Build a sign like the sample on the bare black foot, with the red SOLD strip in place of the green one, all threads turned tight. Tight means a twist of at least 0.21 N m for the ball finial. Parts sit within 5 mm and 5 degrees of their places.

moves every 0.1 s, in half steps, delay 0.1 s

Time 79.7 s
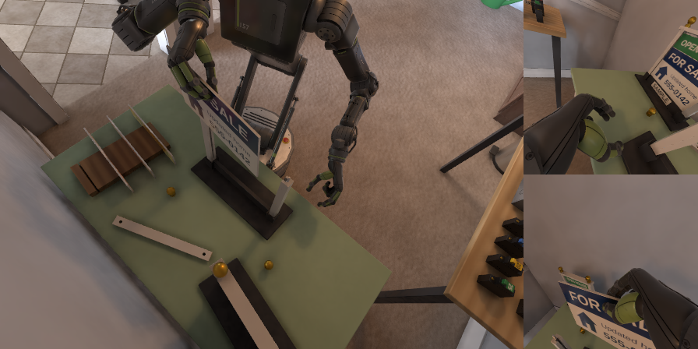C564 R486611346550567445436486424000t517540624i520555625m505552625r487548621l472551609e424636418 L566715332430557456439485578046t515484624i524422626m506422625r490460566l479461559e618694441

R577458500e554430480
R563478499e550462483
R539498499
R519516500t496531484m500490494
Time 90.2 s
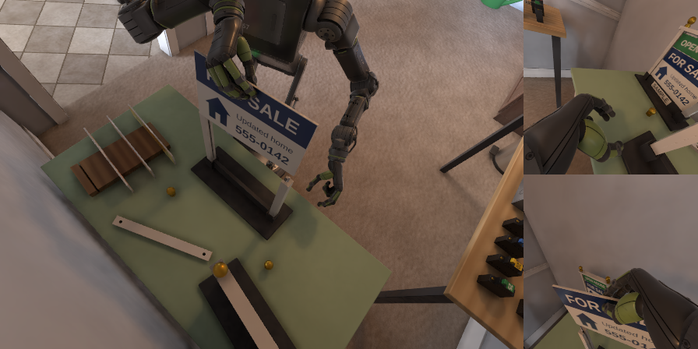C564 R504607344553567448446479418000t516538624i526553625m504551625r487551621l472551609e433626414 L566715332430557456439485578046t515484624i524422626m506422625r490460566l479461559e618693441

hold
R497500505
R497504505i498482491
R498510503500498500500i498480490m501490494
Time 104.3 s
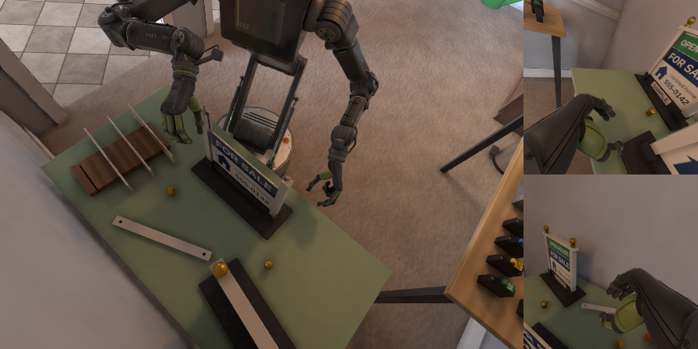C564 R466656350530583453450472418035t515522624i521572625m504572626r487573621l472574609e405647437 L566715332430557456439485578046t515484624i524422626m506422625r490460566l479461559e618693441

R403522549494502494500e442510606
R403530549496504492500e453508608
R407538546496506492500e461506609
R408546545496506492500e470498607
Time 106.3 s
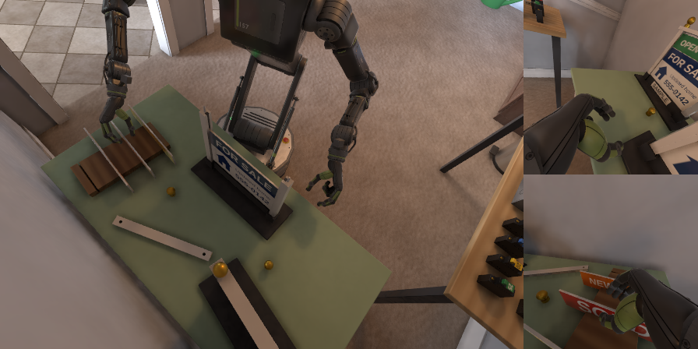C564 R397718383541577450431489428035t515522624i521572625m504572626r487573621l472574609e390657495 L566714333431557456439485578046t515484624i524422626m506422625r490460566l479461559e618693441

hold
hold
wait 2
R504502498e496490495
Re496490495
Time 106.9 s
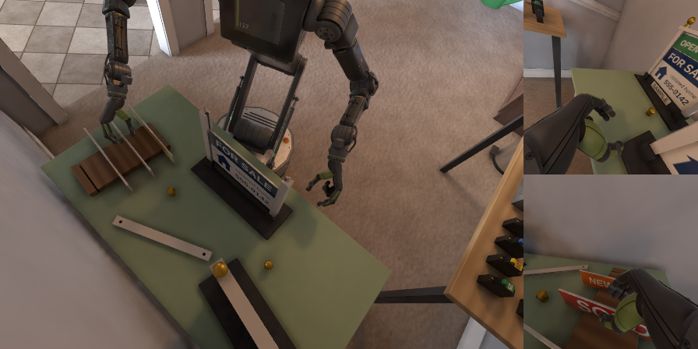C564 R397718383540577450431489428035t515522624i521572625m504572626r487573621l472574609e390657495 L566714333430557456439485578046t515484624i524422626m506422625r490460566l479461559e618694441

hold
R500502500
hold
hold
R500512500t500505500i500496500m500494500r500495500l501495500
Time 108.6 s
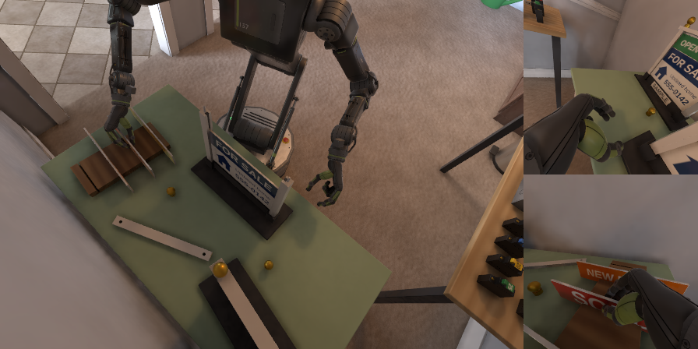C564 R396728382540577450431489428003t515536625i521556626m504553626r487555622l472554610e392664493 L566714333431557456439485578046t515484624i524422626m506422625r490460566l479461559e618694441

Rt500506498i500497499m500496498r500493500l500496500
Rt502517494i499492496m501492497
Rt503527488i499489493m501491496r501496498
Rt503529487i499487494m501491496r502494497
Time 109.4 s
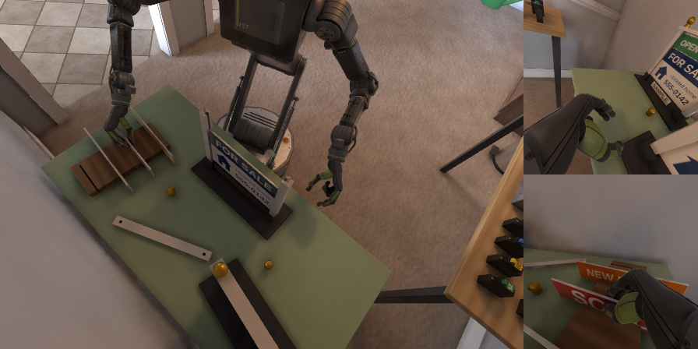C564 R396728383540577450432489428000t516539624i522554625m505552626r487550622l472550610e392663493 L566714332431557456439485578046t515484624i524422626m506422625r490460566l479461559e618694441

R503472499
R507458500
R513448499r501494497
R526436493
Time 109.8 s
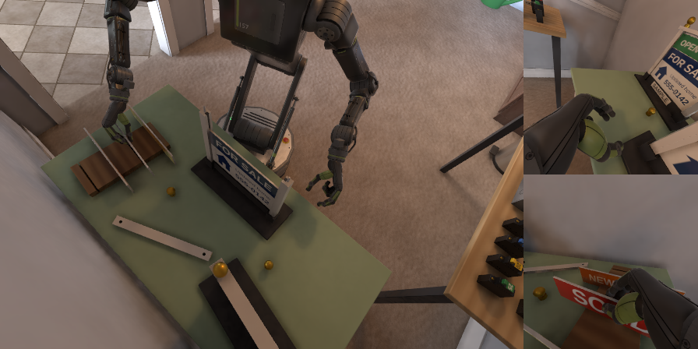C564 R397722382540577450432489428000t516539624i522554625m504551626r488549622l472550610e390660494 L566714332431557456439485578046t515484624i524422626m506422625r490460566l479461559e618694441

R545428487499498502500
R561426480
R573428476499498502500
R581428475501496503500e495492471
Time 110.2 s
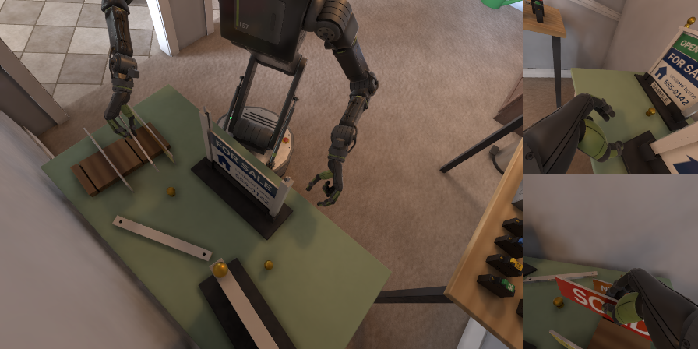C564 R408705379540577450432488428000t517539624i522554625m504551626r488548621l472550610e389655494 L566714333431557456439485578046t515484624i524422626m506422625r490460566l479461559e618694441

R583428473e497496457
R582430470499496502500e500502450
R582432470499496502500e504506440
R582432470499494502500e508504431
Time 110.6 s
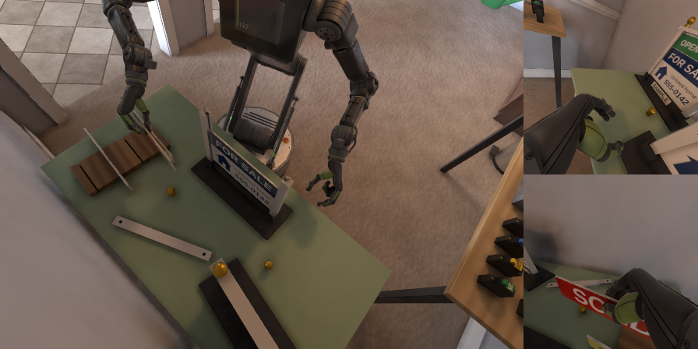C564 R426689373540578451434487426000t517539624i522554625m504551626r488548621l472550610e389655485 L566714333431557456439485578046t515484624i524422626m506422625r490460566l479461559e618694441

R582434470e510502423
R581434468499494502500
R583434466499494502500
R581434468499494502500
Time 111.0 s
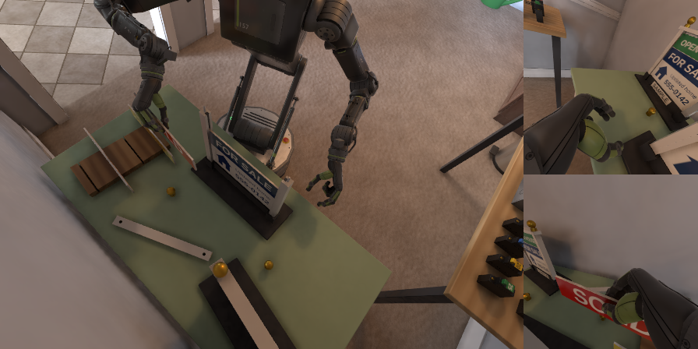C564 R444674366541578452438486423000t517539624i522554625m504551626r488548621l472550610e391656469 L566715332431557456439485578046t515484624i524422626m506422625r490460566l479461559e618694441

R583434469499494502500e531476406
R583434469
R583434469499496502500
R584434471499496502500
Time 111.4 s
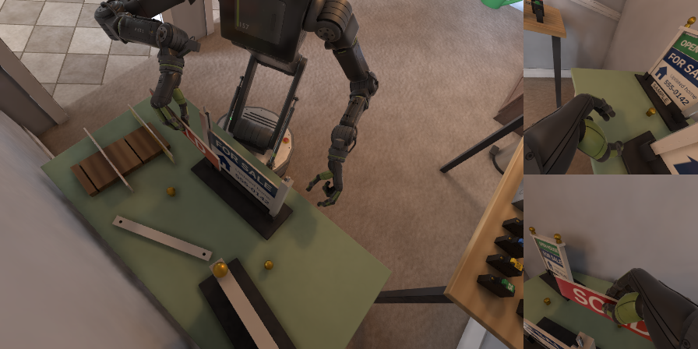C564 R462659358541578454440485421000t517539624i522554625m504551626r488548621l472550610e398653448 L566715332431557456439485578046t515484624i524422626m506422625r490460566l479461559e618693441

R583434473499496502500
R583434473t500527488r501497499e562448421
R583434473e567440427
R583434476499500502500
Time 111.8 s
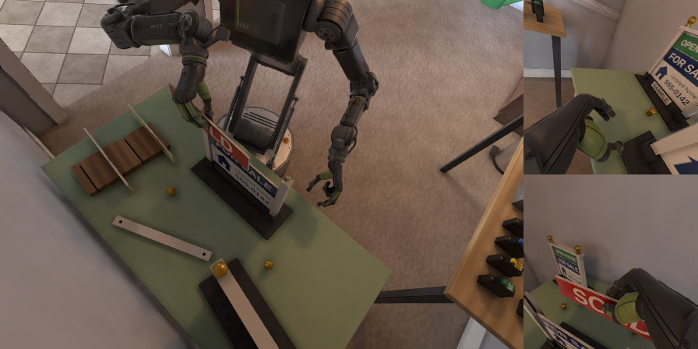C564 R481645352542579455442484420000t517539624i522554625m504551626r488548621l472550610e411645429 L566715332430557456439485578046t515484624i524422626m506422625r490460566l479461559e618694441

R581436479498502503500
R573452484
R559470487497502501500
R537494491
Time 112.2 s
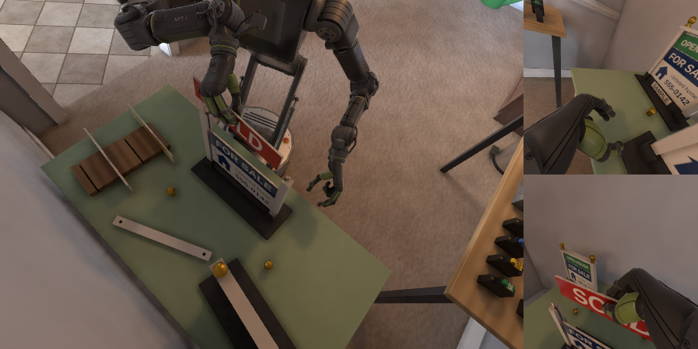C564 R498633347540579454442483420000t517539624i522554625m504551626r488548622l472550610e427634417 L566715332430557456439485578046t515484624i524422626m506422625r490460566l479461559e618693441

R518514498498502499500
R506520502
R501516503
R499510502e498496499
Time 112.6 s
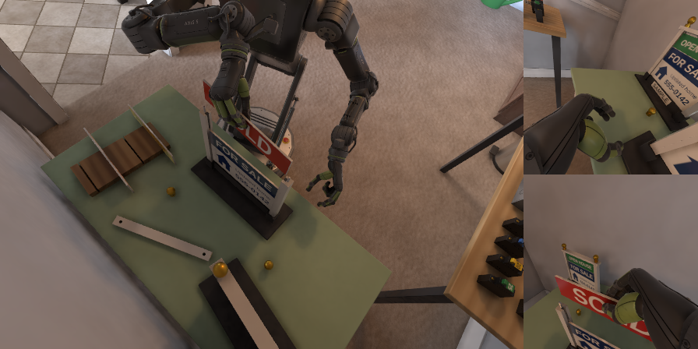C564 R502635345539579453441482421000t517539624i522554625m504551626r488548622l472550610e432634414 L566715332430557456439485578046t515484624i524422626m506422625r490460566l479461559e618693441

Re500490500
hold
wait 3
R497500505
R496500507
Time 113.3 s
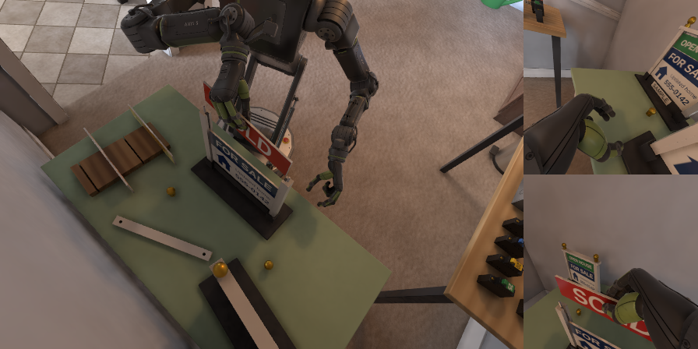C564 R502636345540579453441482421000t517539624i522554625m504551626r488548622l472550610e431633415 L566715332430557456439485578046t515484624i524422626m506422625r490460566l479461559e618693441

hold
hold
hold
R501504503502498501500
R501506503502496501500
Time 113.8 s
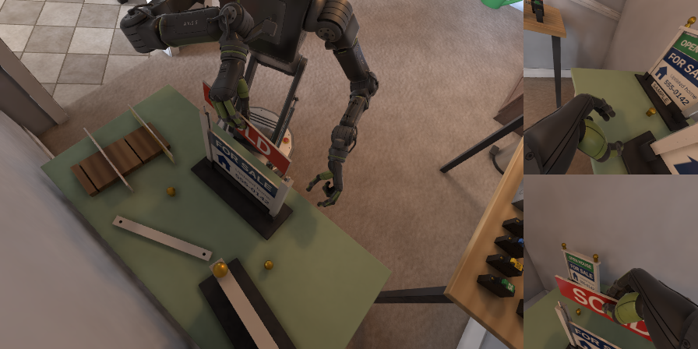C564 R501636346540579453441482421000t517539624i522554625m504551626r488548622l472550610e431634415 L566715332430557456439485578046t515484624i524422626m506422625r490460566l479461559e618693441

R501510503503494502500
R501514503503492502500
R501518503502494501500
R499518502
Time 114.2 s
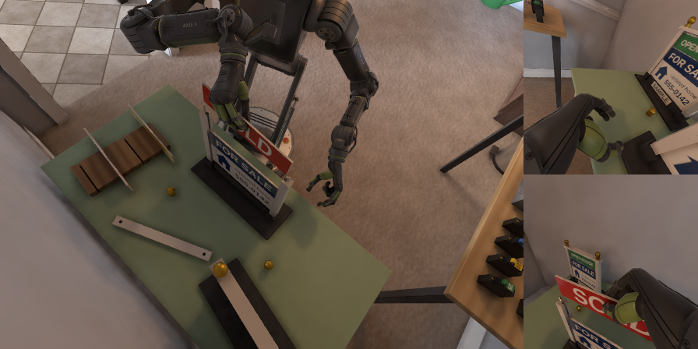C564 R502638346540580457445483418000t517539624i522554625m504551626r488548622l472550610e431634415 L566715332430557456439485578046t515484624i524422626m506422625r490460566l479461559e618693441

R502514501500498500500
R503512499
R504510498
R503510499
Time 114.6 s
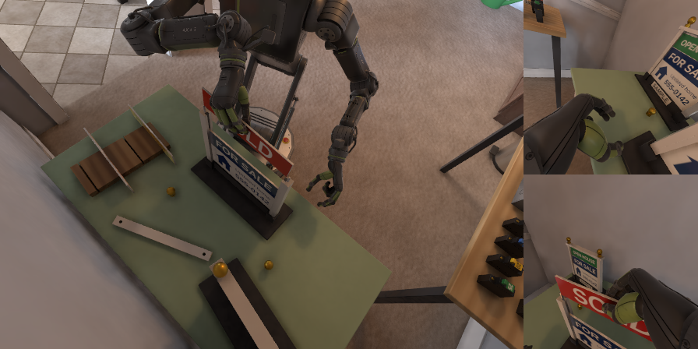C564 R502641345541581458446484417000t517539624i522554625m504551626r488548622l472550610e430637415 L566715332430557456439485578046t515484624i524422626m506422625r490460566l479461559e618693441

R502510501
R498512503498500499500
R497512505498500496500
R496512507496500495500
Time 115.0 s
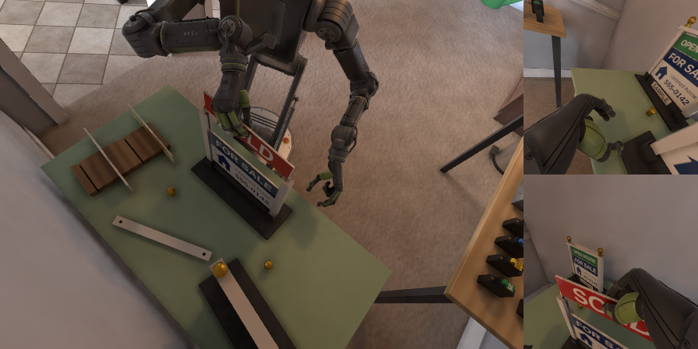C564 R503643345541580457446483417000t517539624i522554625m504551626r488548622l472550610e431638415 L566715332430557456439485578046t515484624i524422626m506422625r490460566l479461559e618693441

R496510507t499526488m500492496r500496498
R497506505498500499500
hold
hold
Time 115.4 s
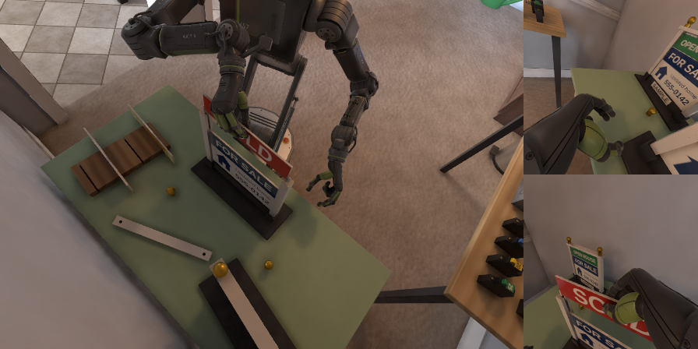C564 R502645345543579456446483418000t516539624i522554625m503551626r487548621l472550610e429640416 L566715332430557456439485578046t515484624i524422626m506422625r490460566l479461559e618693441

hold
R499502502
R499504502
R501508503
R501512503
R501516503
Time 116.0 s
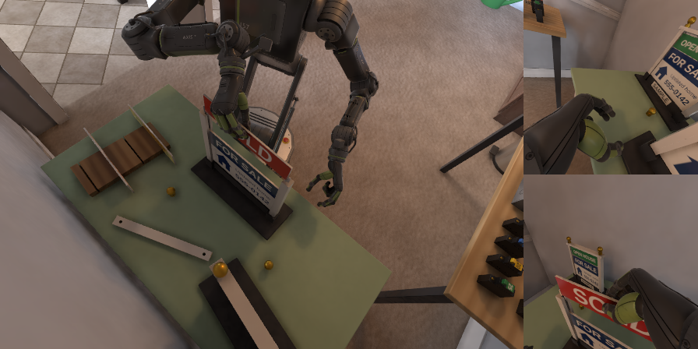C564 R503646345543579456446483418000t516539624i522554625m503551626r487547621l472550610e429641416 L566715332430557456439485578046t515484624i524422626m506422625r490460566l479461559e618693441

R499516502
R499516502
R498512503
R498508503
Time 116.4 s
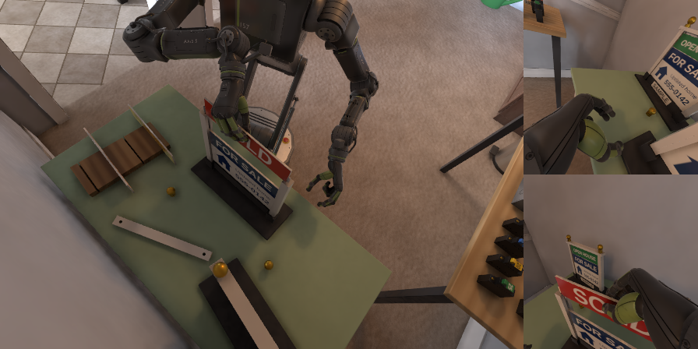C564 R503649345543579456446483418000t516539624i522554625m503551626r487547621l472550610e429643416 L566715332430557456439485578046t515484624i524422626m506422625r490460566l479461559e618693441

hold
hold
hold
Rt498526488m502491496r501495498
hold
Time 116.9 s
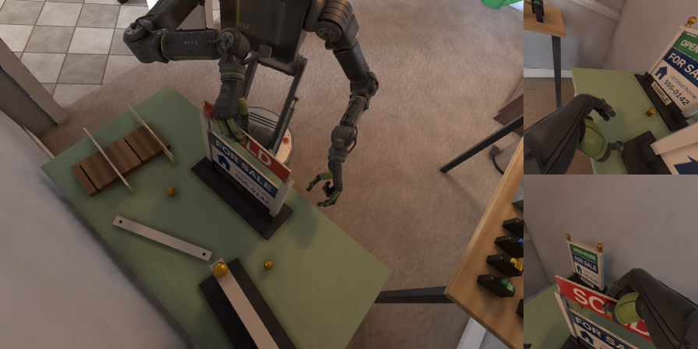C564 R503650345543579456446483418000t516539624i522554625m503551626r487547621l472550610e429644417 L566715332430557456439485578046t515484624i524422626m506422625r490460566l479461559e618693441

R501500503
hold
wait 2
R498504503
R498512503498500499500e500498500
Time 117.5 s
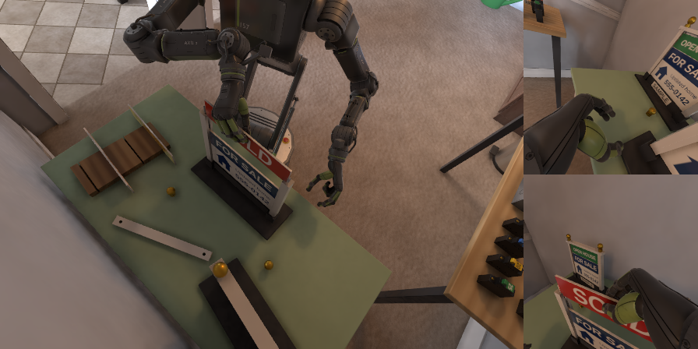C564 R503650345543579456446483418000t516539624i522554625m504550626r487547622l472550610e429644416 L566715332430557456439485578046t515484624i524422626m506422625r490460566l479461559e618693441

R498524503e492506504
R498532503e498514503
R497536505e497518505
R497538505498500499500e499518504
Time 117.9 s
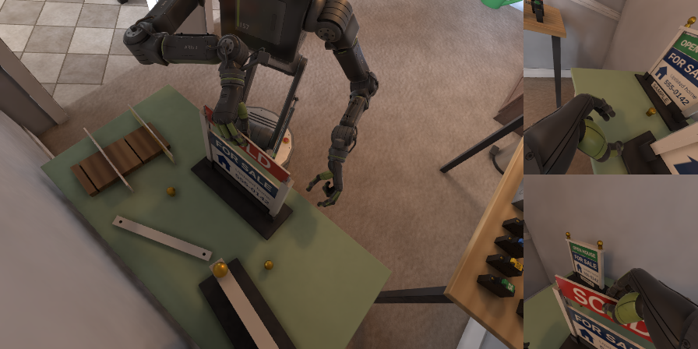C564 R503655345543578455446483418000t516539624i522554625m504550626r487547622l472550610e428646417 L566715332430557456439485578046t515484624i524422626m506422625r490460566l479461559e618694441

R498536503i498485493m501492495r502495497e497516505
R499534502
R499532502
R498528503
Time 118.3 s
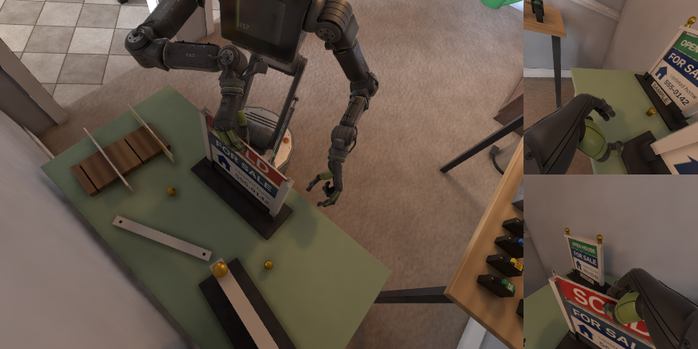C564 R503663345544578455446483418000t516539624i521554625m505551626r488547621l472550610e427651419 L566715332430557456439485578046t515484624i524422626m506422625r490460566l479461559e618694441

R498520503
R498512503
R501506503
R501504503
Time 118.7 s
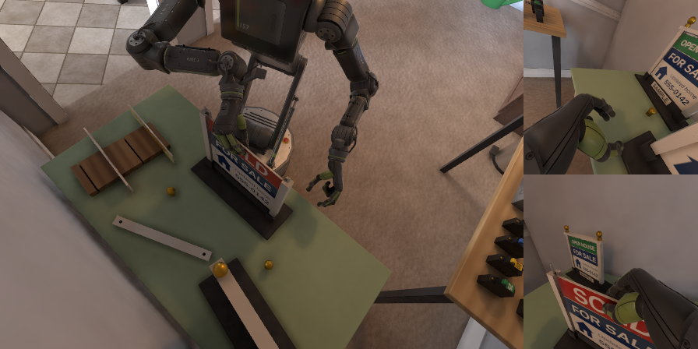C564 R502666345544578455446482418000t516539624i521554625m505551626r488547621l472550610e427653420 L566715332430557456439485578046t515484624i524422626m506422625r490460566l479461559e618694441

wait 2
Rt498514495i500492497m500496498r500498499
Rt499500500i500499500m500499500r500499500
R499502502t500498500i500502500m500502500r500502500l500502500
Rt500496500i499504500m500504500r500504500l500505500
Rt499491499i500511499m501512499r500515500l500511500
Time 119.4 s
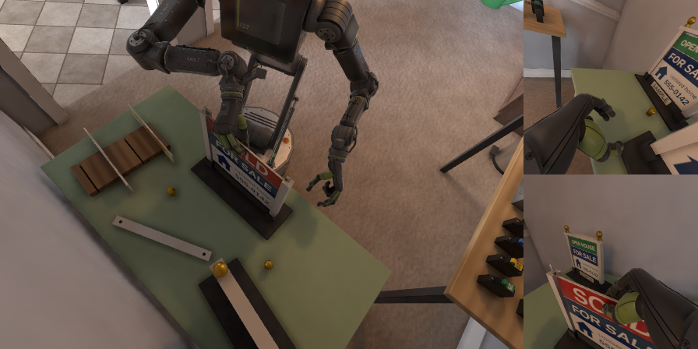C564 R503666346544578455446483418002t516536625i521555626m505552626r488548622l472550610e427653420 L566715332430557456439485578046t515484624i524422626m506422625r490460566l479461559e618694441

Rt499483500i500517500m500514499r500521500l499519500
Rt499488500i500512500m500513499r500516500l500514500
Rt499494500m499510500r500510500l499512500
Rr500505500l501507499
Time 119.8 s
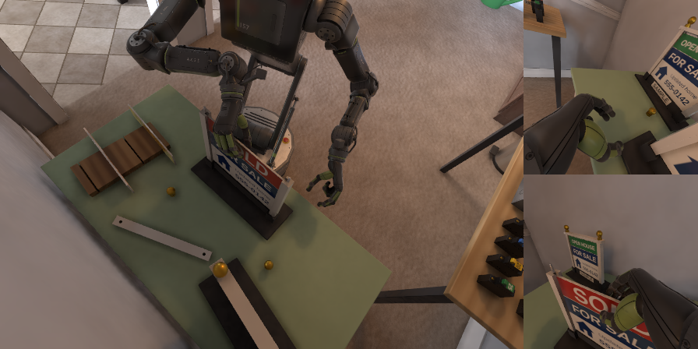C564 R503667345544578455446483418031t515523624i521571625m505566625r488567621l472567610e427653420 L566715332430557456439485578046t515484624i524422626m506422625r490460566l479461559e618694441

hold
hold
hold
R498498503
R498494503
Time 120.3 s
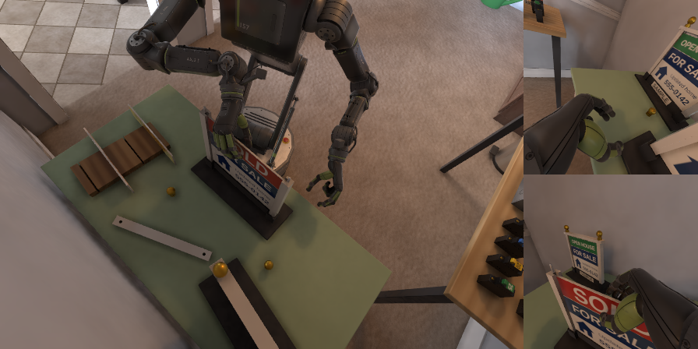C564 R503667345544578455446483418035t515522624i520571625m504572625r488572622l473574609e427653420 L566715332430557456439485578046t515484624i524422626m506422625r490460566l479461559e618694441

R498484503
R499474502
R494460506502496501500e493466496
R481446511506490502500e480454501
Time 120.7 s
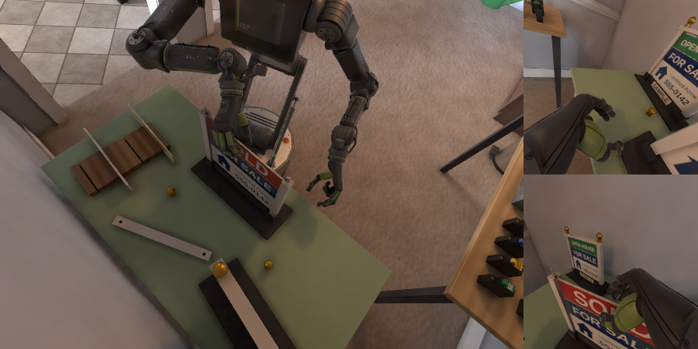C564 R502663345544578455446483418035t515522624i520571625m504572625r488572622l473574609e427652419 L566715332430557456439485578046t515484624i524422626m506422625r490460566l479461559e618694441

R462438521512480501500
R444440530517468499500
R427446538516458498500
R415458545511452495500
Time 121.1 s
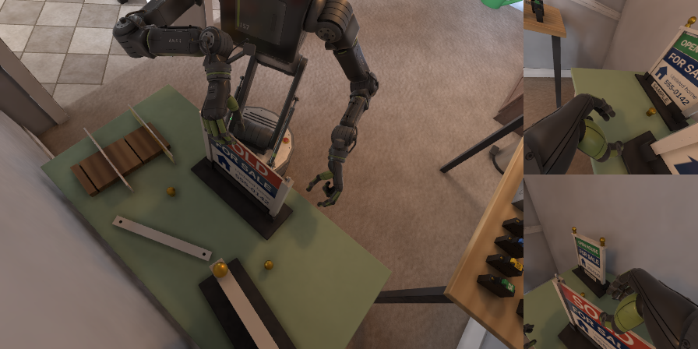C564 R495651350549581468459490410035t515522624i520571625m504572625r488572622l473574609e419643423 L566715332430557456439485578046t515484624i524422626m506422625r490460566l479461559e618694441

R408472552501450491500
R406484555489452491500
R405498560477458492500
R407510561467464492500
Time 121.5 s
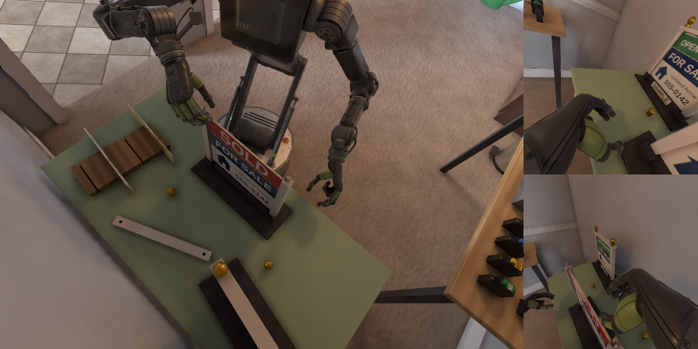C564 R477643360561579488492491401035t515522624i520571625m504572625r488572622l473574609e402645440 L566715332430557457439485578046t515484624i524422626m506422625r490460566l479461559e618694441

R407520561457472496500
R410530560451482498500
R418540558447492503500
R430548552450500507500e487520628
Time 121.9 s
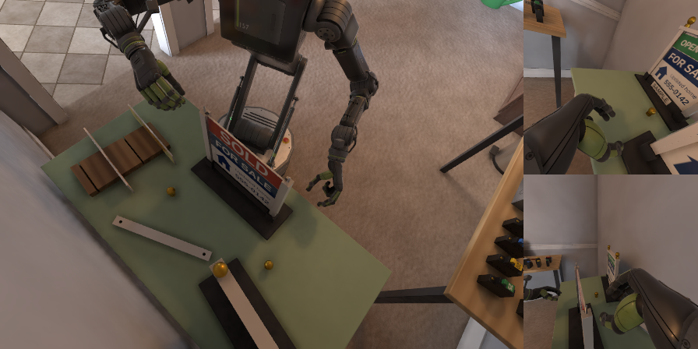C564 R456646373566571478511461409035t515522624i520571625m504572625r488572622l473574609e392657467 L566715332430557457439485578046t515484624i524422626m506422625r490460566l479461559e618693441

R440550547454504508500e499514614
R447552540457506510500
R455554532463508512500
R468546522475508510500
